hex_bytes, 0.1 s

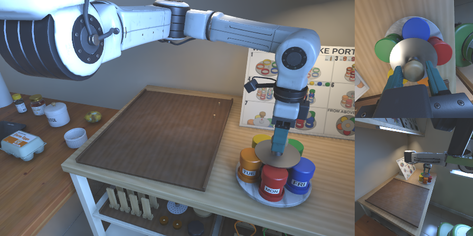R 237 395 497, 0 100 0, -41 0 -91, 48. Base. Camera 531, -3 54 84, 100 5 0

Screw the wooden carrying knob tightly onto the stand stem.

7FF7FB8018018025787D7800800800
